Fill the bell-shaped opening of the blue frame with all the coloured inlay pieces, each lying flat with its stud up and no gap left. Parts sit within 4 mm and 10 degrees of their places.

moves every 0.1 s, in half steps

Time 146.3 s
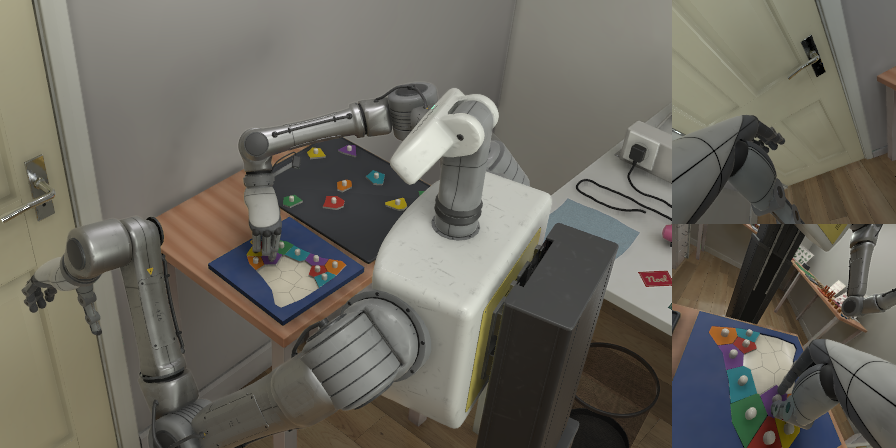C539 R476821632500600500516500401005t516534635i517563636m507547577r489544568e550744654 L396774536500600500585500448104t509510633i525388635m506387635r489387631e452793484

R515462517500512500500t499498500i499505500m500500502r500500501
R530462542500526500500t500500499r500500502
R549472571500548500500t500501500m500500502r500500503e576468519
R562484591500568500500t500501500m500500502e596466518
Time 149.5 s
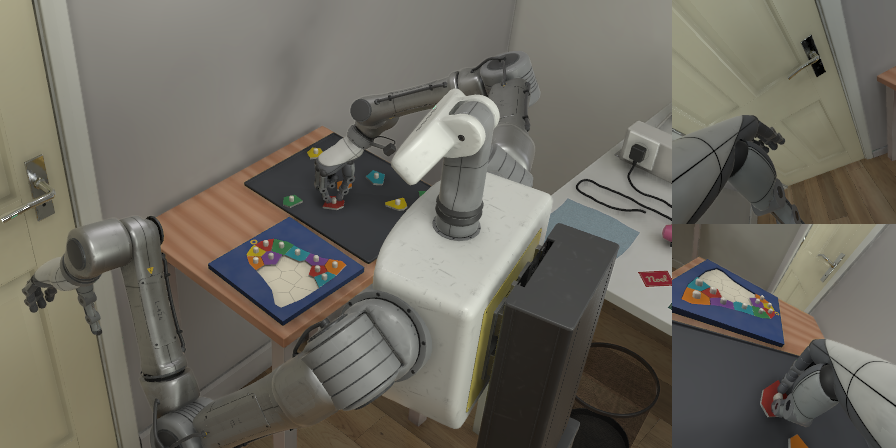C539 R510824685500600500405500469002t516537635i517563636m507547580r489543571e597728656 L396774536500600500585500448104t509510633i525388635m506387635r489387631e452793485

Rt500502499i500497499
Rt500502499m500500498r500500498
R499486497m500500497
R499470494t500503499r500500498
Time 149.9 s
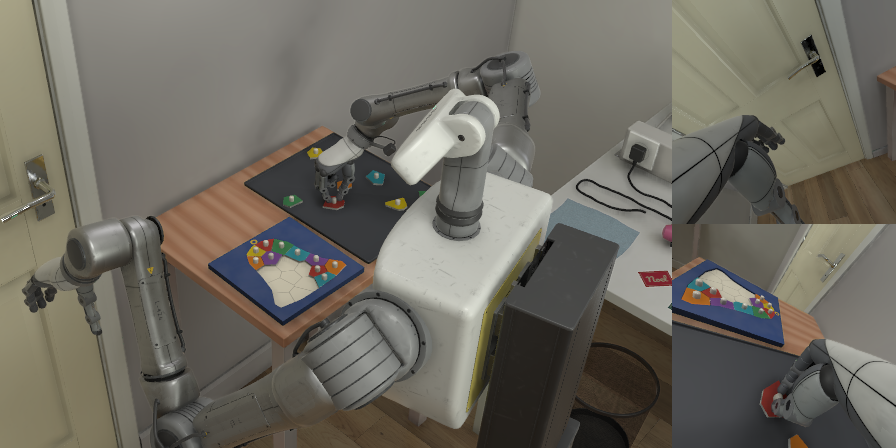C539 R510823685500600500405500469001t516537634i517563636m507547579r489544570e597727656 L396774536500600500585500448104t509510633i525388635m506387635r489387631e452793485

R492450480500496500500t500503499m500500498r500500498
R483444460500490500500
R464452431500478500500
R449468406500470500500e474496507
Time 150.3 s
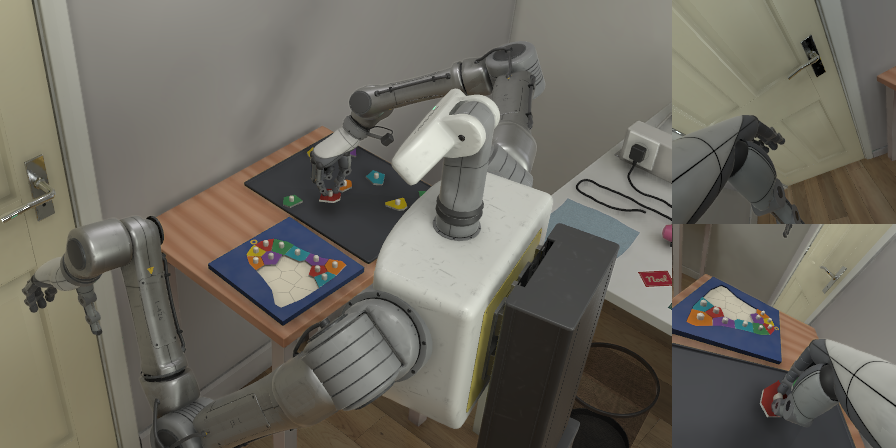C539 R506814678500600500408500462001t516538634i517563636m507547577r489544568e598722656 L396774536500600500585500448104t509510633i525388635m506387635r489387631e452793485

R442484389498464499500e463510509
R439494385500460500500e450524510
R437498381500458500500e443530510
R437498381500458500500e431532510
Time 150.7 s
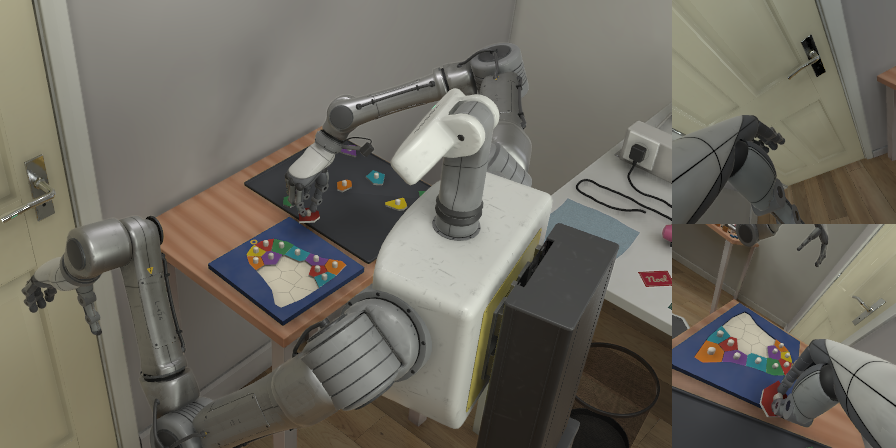C539 R494812655500600500422500438001t516538634i517563636m507547577r489544568e590725658 L396774536500600500585500448104t509510633i525388635m506387635r489387631e452793485

R439498383500458500500
R439500385500460500500
R445504394500462500500
R452510406497464501500
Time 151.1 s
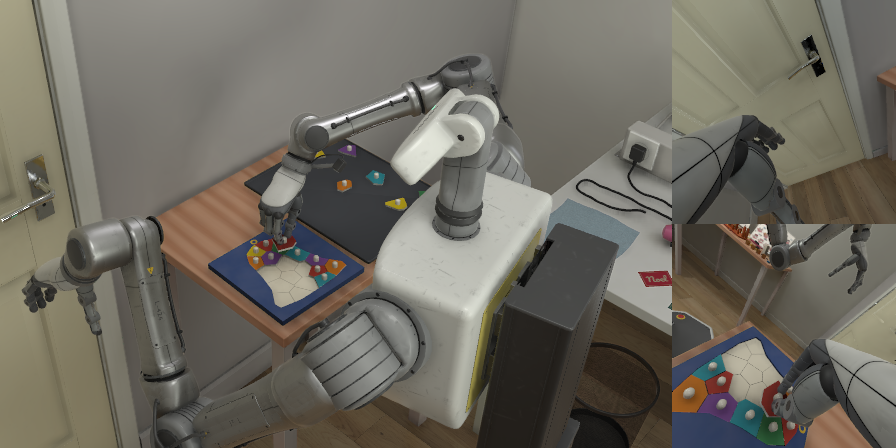C539 R481813632500600501443501418001t516538634i517563636m507547577r489544568e575732659 L396774536500600500585500448104t509510633i525388635m506387635r489387631e452793485

R464522428497472501500
R477530451500484500500e450530493
R491532475500492500500
R497526491
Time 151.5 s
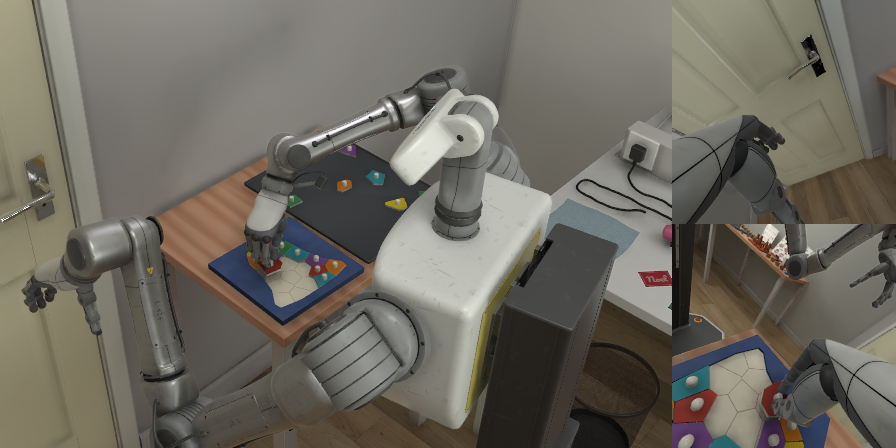C539 R476818621501600500455500411001t516538634i517563636m507547577r489544568e565738658 L396774536500600500585500448104t509510633i525388635m506387635r489387631e452793485

R501514496
hold
hold
hold
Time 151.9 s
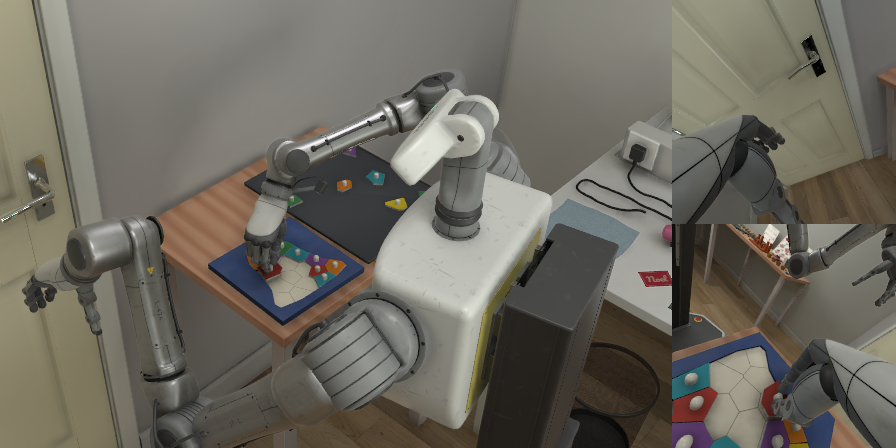C539 R476820621500600500455500410001t516538634i517563636m507547577r489544568e565740657 L396774536500600500585500448104t509510633i525388635m506387635r489387631e452793485

R502500501502498501500
R502502501
R500504500500498500500t499502499
R501506498
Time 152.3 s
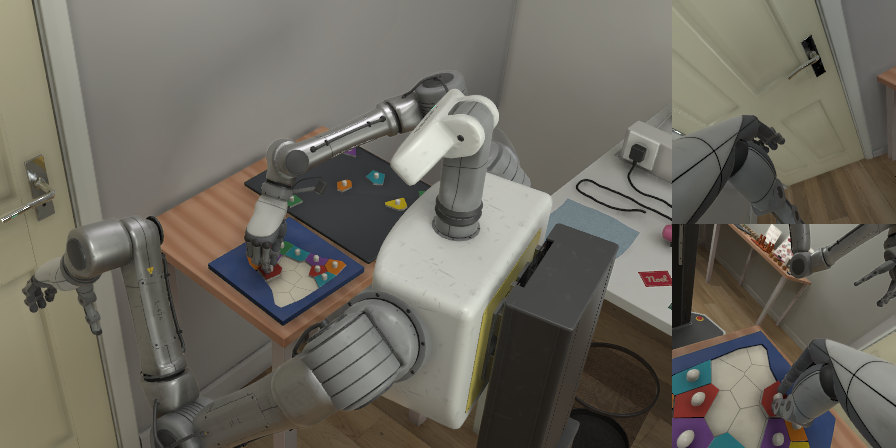C539 R476821621500600500457500410001t516537634i517563636m507547577r489544568e565740657 L396774536500600500585500448104t509510633i525388635m506387635r489387631e452793485

R499506497t499502499
R498504499t499503499
Rt499503500
R498500499t499503500
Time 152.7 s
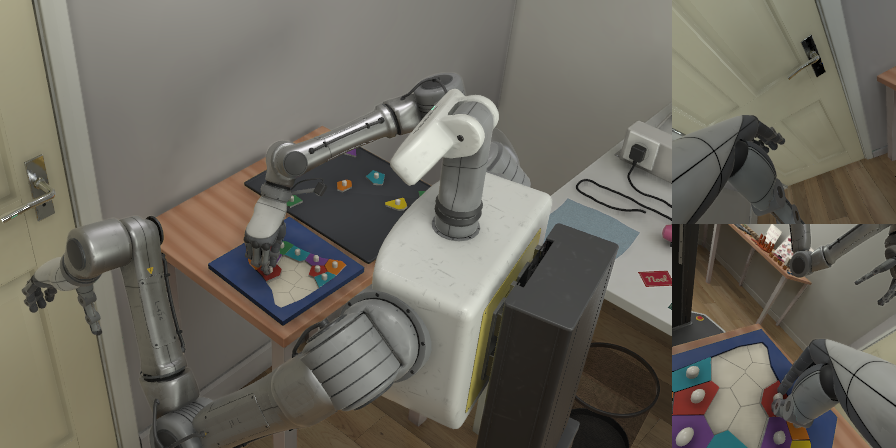C539 R475823621500600500457500410002t516537634i517563636m507547577r489544568e564741657 L396774536500600500585500448104t509510633i525388635m506387635r489387631e452793485

Rt499503499
Rt499503499
Rt499502499
Rt499502499
Rt499502499
Rt500501500i500499500
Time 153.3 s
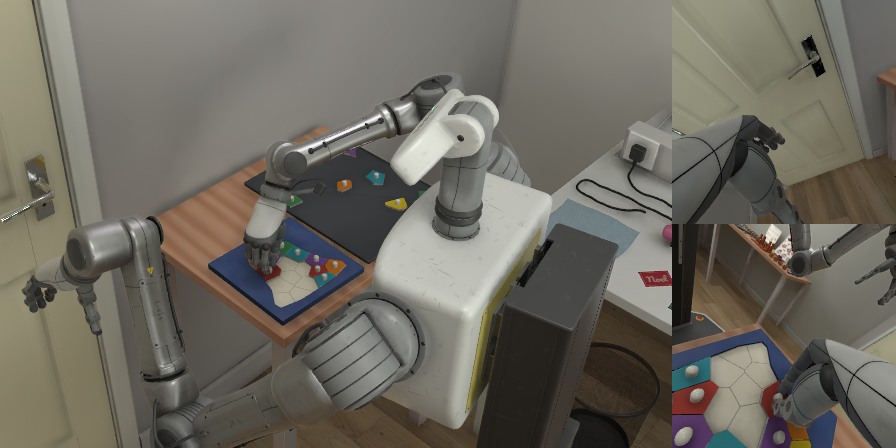C539 R475823621500600500457500410002t516537634i517563636m507547577r489544568e564741657 L396774536500600500585500448104t509510633i525388635m506387635r489387631e452793485

R501496496t500500501i500501500
Rt500499500
Ri500501500
Rt500499500i500502500
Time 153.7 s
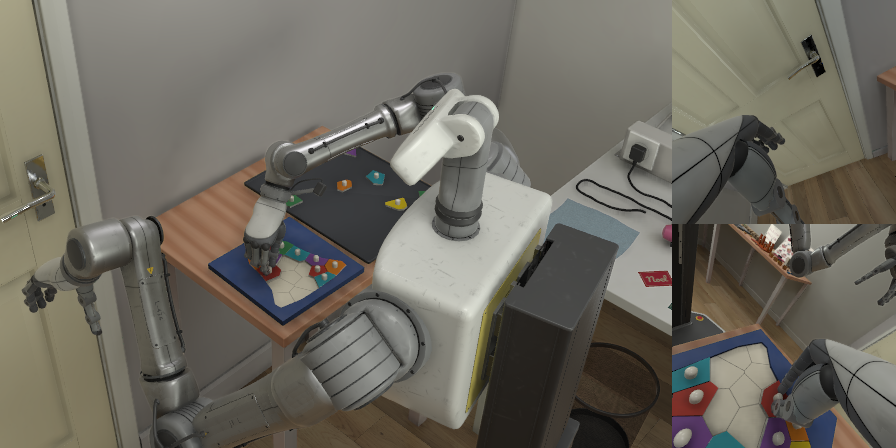C539 R475822621500600500457500410003t516536634i517563636m507547577r489544568e564741657 L396774536500600500585500448104t509510633i525388635m506387635r489387631e452793485

R501494498t499497500i499504500
R501482498i499505500m500500501r500500501
R502470501m500500502r500500502
R506464523500506500500r500500503
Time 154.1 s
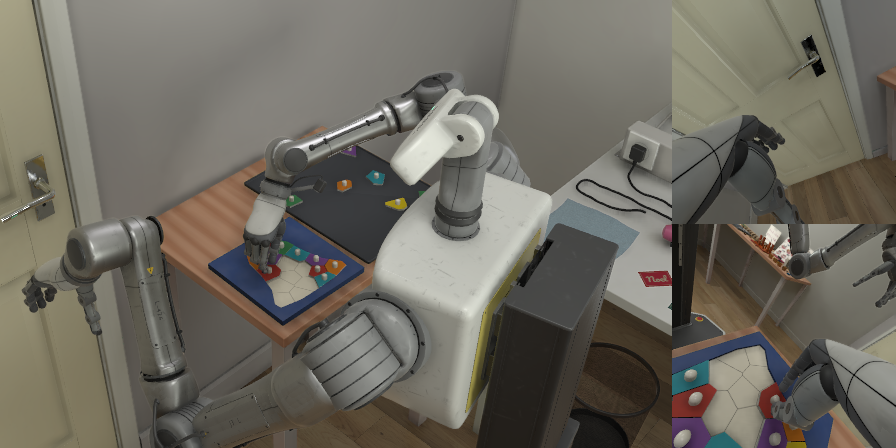C539 R475819621500600500457500410008t516533634i516568636m507547578r489543569e565739657 L396774536500600500585500448104t509510633i525388635m506387635r489387631e452793485

R513464549500516500500m499500502
R520472583500530500500
R524484605500544500500e552468505
R529494620500562500500
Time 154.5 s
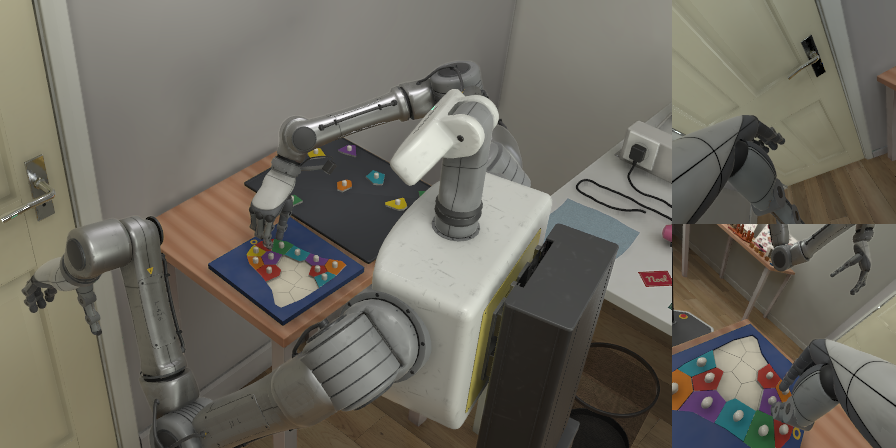C539 R478814637500600500440500420009t516533634i516569636m506547580r489544571e573734659 L396774536500600500585500448104t509510633i525388635m506387635r489387631e452793485

R528496624500574500500
R530498625500580500500
R528498624503582499500
R528498624503584499500
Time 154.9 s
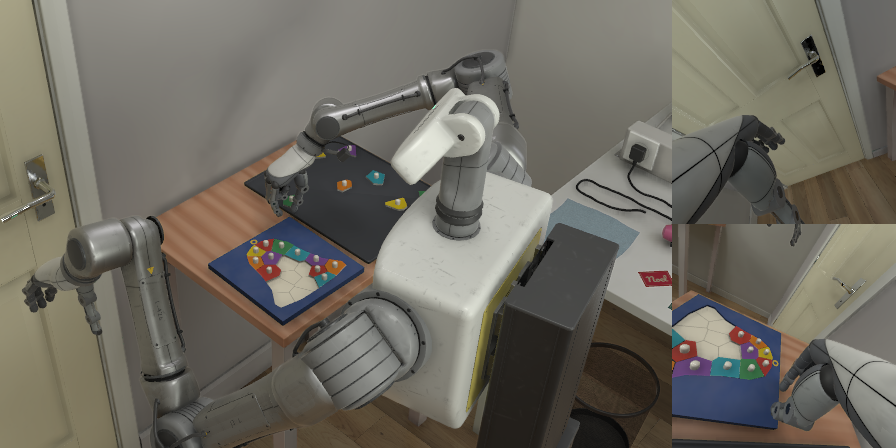C539 R484814663501600499407500464009t516533634i516569636m506547580r489544571e585728659 L396774536500600500585500448104t509510633i525388635m506387635r489387631e452793485

R527498626502584501500
R528498624502584501500
R528498624503584502500
R527498626504586501500
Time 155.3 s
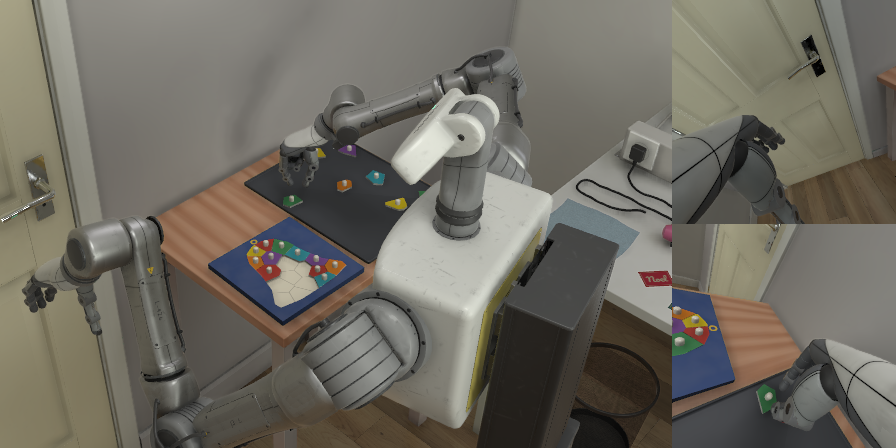C539 R490814690500600499403501523009t516533634i516569636m506547580r489544571e590727658 L396774536500600500585500448104t509510633i525388635m506387635r489387631e452793485

R527500626503586499500
R527498626503584499500e477540499
R526498620504580501500e463538502
R524500612504570501500
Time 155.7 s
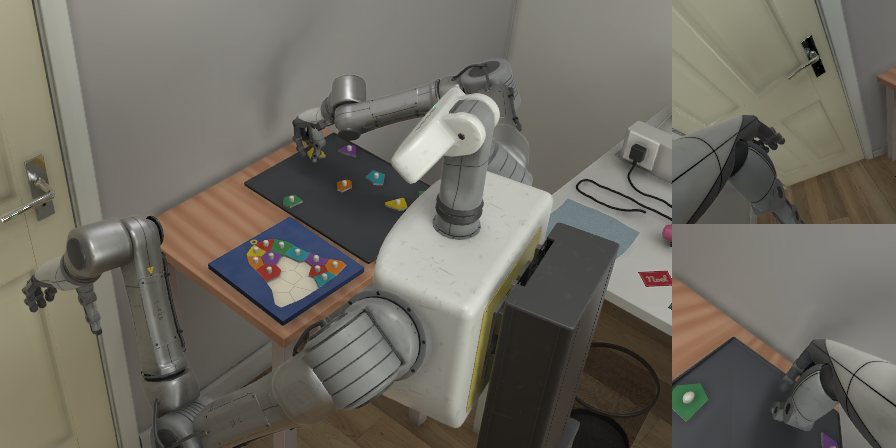C539 R495814716500600499432501573009t516533634i516569636m506547580r489544571e587734658 L396774536500600500585500448104t509510633i525388635m506387635r489387631e452793485

R521506598503558499500
R516512578503542499500
R512518558503526499500
R507522533503512499500
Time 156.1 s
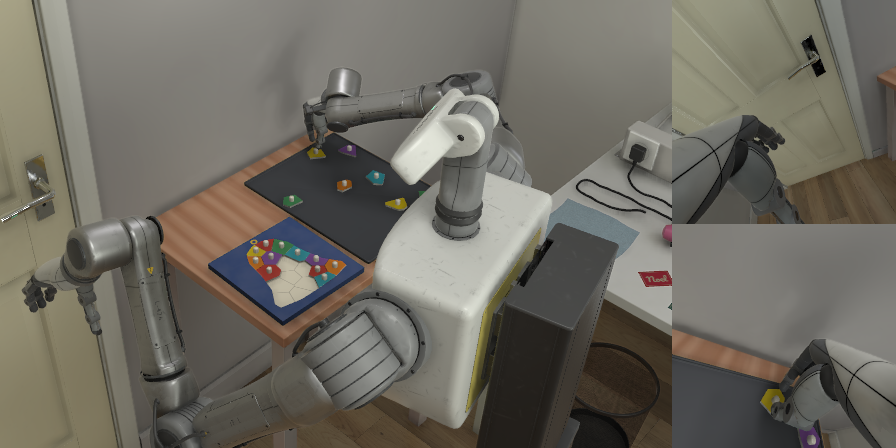C539 R499817734500600499458501591009t516533634i516569636m506547580r489544571e578740658 L396774536500600500585500448104t509510633i525388635m506387635r489387631e452793485

R503520514
R500512500
R499502497503500499500
hold
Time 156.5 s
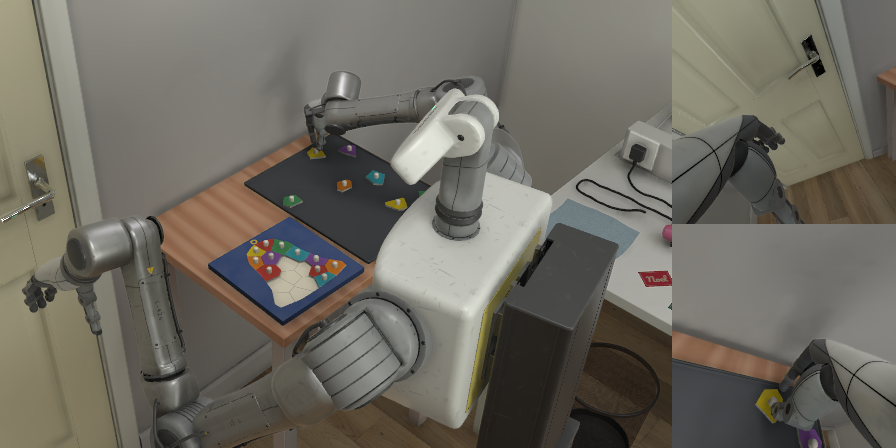C539 R499820736500600500459500591009t516533634i516569636m506547580r489544571e576743657 L396774536500600500585500448104t509510633i525388635m506387635r489387631e452793485

hold
R501502496
R502508497
R501512498
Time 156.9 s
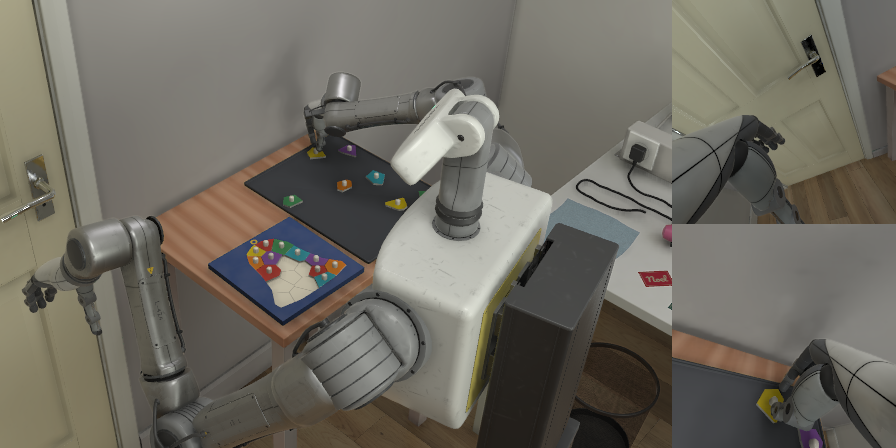C539 R499821736500600500459500591009t516533634i516569636m506547580r489544571e575743657 L396774536500600500585500448104t509510633i525388635m506387635r489387631e452793485

R499514497
R501514496
R501510496
R502504497
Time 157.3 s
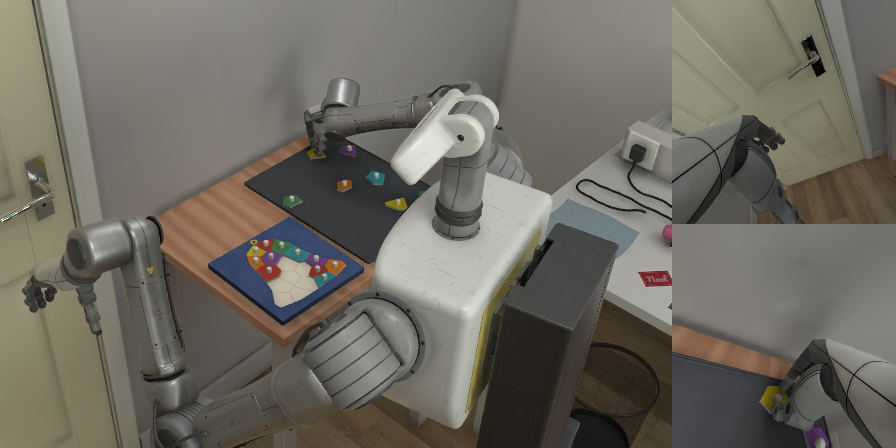C539 R499824736500600500459500591009t516533634i516569636m506547580r489544571e574746657 L396774536500600500585500448104t509510633i525388635m506387635r489387631e452793485

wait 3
Ri500499500
Rt500502500i500498500
Rt501505500i501494500
hold
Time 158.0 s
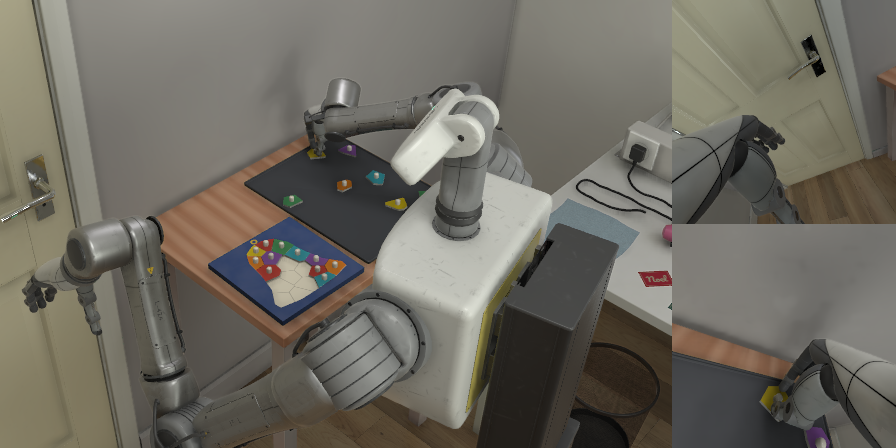C539 R499824736500600500459500591006t516535634i517567636m506547580r489544571e574746656 L396774536500600500585500448104t509510633i525388635m506387635r489387631e452793485

Rt501505500i501493500
Rt500499500i500493500
Ri501493500
Rt500503499i500496499
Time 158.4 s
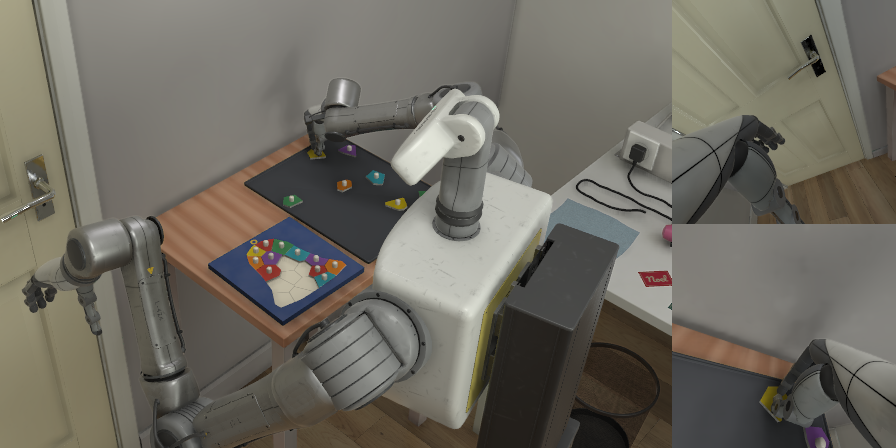C539 R499824736500600500459500591003t516535635i517560637m506547580r489544571e574746656 L396774536500600500585500448104t509510633i525388635m506387635r489387631e452793485

Rt501506499i501497498m500500499r500500499
Ri500498498m500500498r500500498
Ri500499499m500500497
Ri500499499r500500498
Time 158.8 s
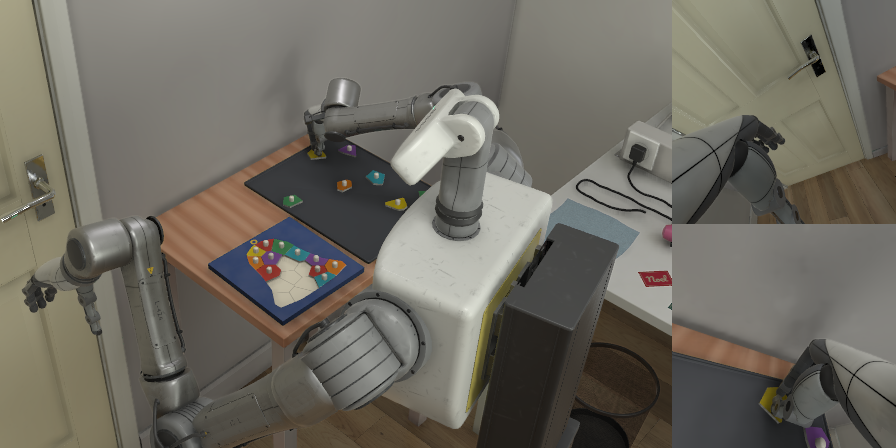C539 R499824736500600500459500591002t516535635i517559636m506547577r489544569e574746656 L396774536500600500585500448104t509510633i525388635m506387635r489387631e452793485

hold
hold
R499486497
R499470494
R499452480500494500500
